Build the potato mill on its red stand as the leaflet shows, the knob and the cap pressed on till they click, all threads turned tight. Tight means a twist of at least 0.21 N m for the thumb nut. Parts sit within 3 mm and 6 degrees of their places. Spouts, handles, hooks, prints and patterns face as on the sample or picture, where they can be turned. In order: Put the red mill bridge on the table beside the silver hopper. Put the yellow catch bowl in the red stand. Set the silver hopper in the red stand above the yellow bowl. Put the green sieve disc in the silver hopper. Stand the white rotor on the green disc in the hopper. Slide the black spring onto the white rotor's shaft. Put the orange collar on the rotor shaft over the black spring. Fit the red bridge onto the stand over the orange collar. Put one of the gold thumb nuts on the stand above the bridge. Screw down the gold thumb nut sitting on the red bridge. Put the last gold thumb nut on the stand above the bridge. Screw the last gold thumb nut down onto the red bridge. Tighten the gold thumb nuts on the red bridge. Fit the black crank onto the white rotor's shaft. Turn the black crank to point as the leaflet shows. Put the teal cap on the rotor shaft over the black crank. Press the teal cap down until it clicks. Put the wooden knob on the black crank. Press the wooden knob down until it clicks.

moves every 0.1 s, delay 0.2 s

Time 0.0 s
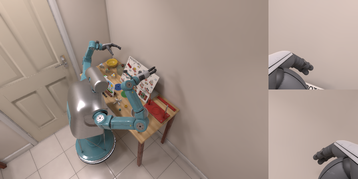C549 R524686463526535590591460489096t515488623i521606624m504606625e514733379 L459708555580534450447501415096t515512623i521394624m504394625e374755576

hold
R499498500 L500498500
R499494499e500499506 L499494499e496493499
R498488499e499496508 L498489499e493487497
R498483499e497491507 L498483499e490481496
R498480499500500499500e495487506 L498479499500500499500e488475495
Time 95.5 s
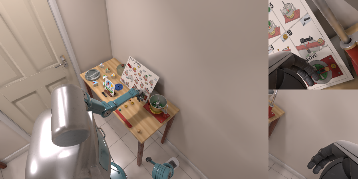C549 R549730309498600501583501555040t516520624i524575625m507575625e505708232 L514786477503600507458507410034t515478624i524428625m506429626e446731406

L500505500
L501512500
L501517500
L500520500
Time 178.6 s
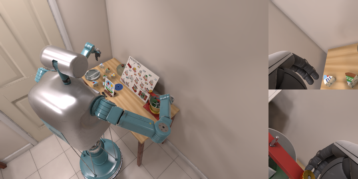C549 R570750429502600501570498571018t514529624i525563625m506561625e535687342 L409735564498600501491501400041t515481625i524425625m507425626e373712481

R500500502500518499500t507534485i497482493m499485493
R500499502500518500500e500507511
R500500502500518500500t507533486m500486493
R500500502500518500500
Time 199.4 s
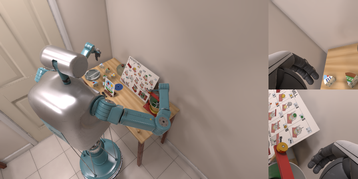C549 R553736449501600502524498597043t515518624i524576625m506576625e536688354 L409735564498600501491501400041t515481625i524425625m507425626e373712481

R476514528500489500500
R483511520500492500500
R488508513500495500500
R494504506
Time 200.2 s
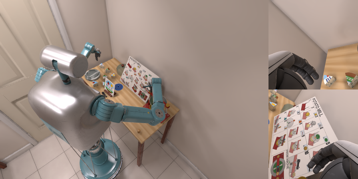C549 R537743467500600502499498600043t515518624i524576625m506576625e533696371 L409735564498600501491501400041t515481625i524425625m507425626e373712481

R501515499
R501513499
R500508499
hold
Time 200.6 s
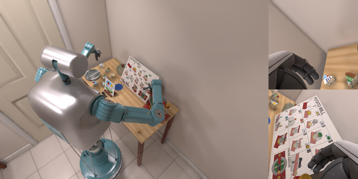C549 R538747467500600503499497600043t515518624i524576625m506576625e532698370 L409735564498600501491501400041t515481625i524425625m507425626e373712481

R501500500
hold
R500500500t500503500i500497500m500497500
Rt500508500i500492500m500491500
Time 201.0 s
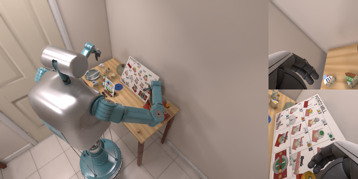C549 R538749467500600503499497600043t515518624i524576625m506576625e532699370 L409735564498600501491501400041t515481625i524425625m507425626e373712481

R500501500t500512500i500488500m500488500
Rt500511500i500488500m500488500
R500501500t500509500i500495500m500494500
Rt501500500m500499500
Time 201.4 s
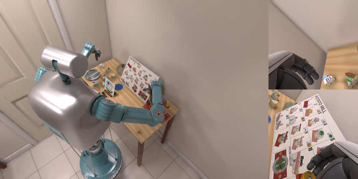C549 R538749467500600503499497600029t515524624i524569626m506569626e532699370 L409735564498600501491501400041t515481625i524425625m507425626e373712481

Rt502517495i499492497m499492496
Rt504533486i497483494m499484492
Rt506543478i496478491m499478489
Ri496478491
R500500500500501500500t506542478i497476490m499478489
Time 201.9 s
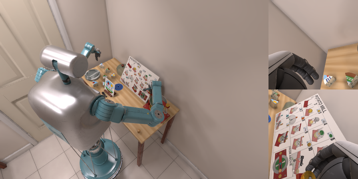C549 R538750467500600503499497600020t515528624i524564625m506564625e532699370 L409735564498600501491501400041t515481625i524425625m507425626e373712480

R499500500500508500500t505542478
R498500500500515501500i497476491e500500497
R497500500500517501500t504539481i494479492m495480491
R498500500500518500500t505536484i494482494m495481492
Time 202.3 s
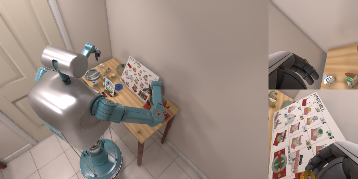C549 R538750467501600503504497600019t516529624i526564625m510563625e532699370 L410735564498600501491501400041t515481625i524425625m507425626e373712481

R499500500500519500500t507532487i494484495m496483493
R500500501500519500500t510528489i497486495m498484493
R501500501500519500500t511526490i497487495m498485493
R501500500500518499500t513524492i497489496m498486494
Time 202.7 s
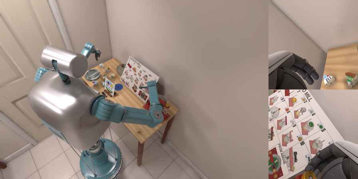C549 R537750467501600503530497595018t509530624i525563625m507564626e531700370 L409735564498600501491501400041t515481625i524425625m507425626e373712480

R501500500500511499500t514523492
R501499500500504500500t516525491i497489496m500486494
Rt516527490i497488495m500485493
R500500500500501500500t517529489i497486495m500484493
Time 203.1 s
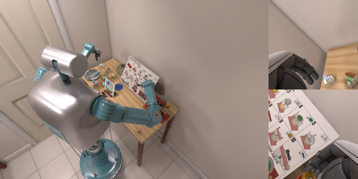C549 R538750467502600503551496586018t507530623i525562625m506564626e529703371 L409735564498600501491501400041t515481625i524425625m507425626e373712480

Rt517531487i496485494m499483492
Rt513524492i497488496m499487495
Rt505508498i499496499m499495498
Rt500499500i500501500m500501500
Rt500499500m500501500
Rt501498500i500502500m500502500
Rt501498500i500502500m500502500
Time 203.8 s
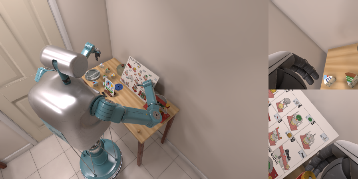C549 R538750467502600503551496586021t507528623i525564625m507565626e529703371 L409735564498600501491501400041t515481625i524425625m507425626e373712480

Rt503494500i500506500m500505500
Rt506490501i499511500m500509500
Rt506492501i499508500
Rt505496500m499504499
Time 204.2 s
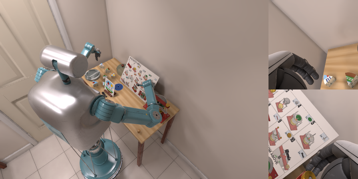C549 R538750467502600503552496586029t509524623i525568625m507569626e529703371 L409735564498600501491501400041t515481625i524425625m507425626e373712480

Rt503500500
hold
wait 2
R499492500t500494500i500506500m500506500 L497503493502501500500
R497486500500498500500t500489500i500512500m500512500 L494507485503502499500
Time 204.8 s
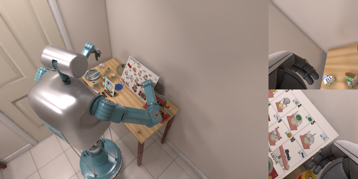C549 R538750467502600503552496585040t515519624i524574625m506575625e529703371 L409735564498600501491501400041t515481625i524425625m507425626e373712480

R488487501500494500500t500484500i500516500m500516500 L490512475505504499500
R479493501500489500500t500482500i500518500m500518500 L487516466507505498500
R472498502500485500500t500486500i500513500m500513500 L483519459509506498500
R469503502500483500500 L481520456510506498500
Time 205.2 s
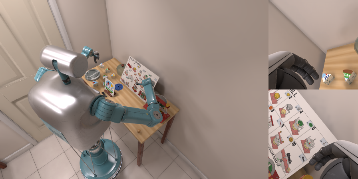C549 R534745467502600503546496589066t515507624i524588625m506588625e530702371 L406739556499600507487507401041t515481625i524425625m507425626e368719475

R468505502500482500500 L482521454510506497500
R467505502500482500500 L482522454510507497500
R467505503500483501500 L481522454510507497500
R468505503500483501500e500500506 L481522454509507497500
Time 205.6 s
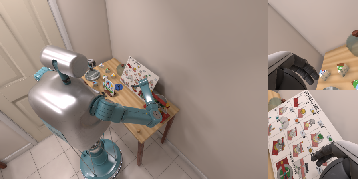C549 R521746468501600503522496597087t515495624i524598625m506598625e529703371 L399748537505597523479523405041t515481625i524425625m507425626e352733453

R473505502499485500500 L482522454509507497500
R478503501500487500500 L482522455509506497500
R483502501500491500500 L483520460508505497500
R489502501500494500500 L486517466507505497500
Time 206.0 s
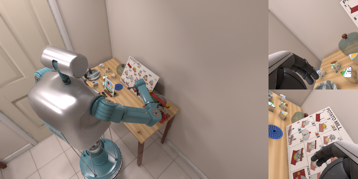C549 R508748469500600503499497600088t515495624i524598625m506598625e529703374 L391756518512592536470538412041t515481625i524425625m507425626e335735427

R495501501 L490512476505504498500
L494508486503502499500
L498504493
hold
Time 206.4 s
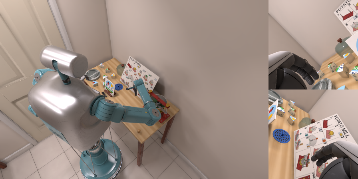C549 R504749469500600503491497600088t515495624i524598625m506598625e528704375 L386762505518588544466547419041t515481625i524425625m507425626e327729406

hold
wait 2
B500501500
B500507500
B500520499
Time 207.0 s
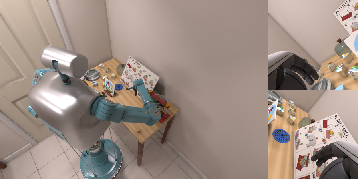C549 R504749469500600503491497600088t515495624i524598625m506598625e528704375 L385763504518588544466548419041t515481625i524425625m507425626e327729404

B499534498
B499545498
B499553498
B499558498
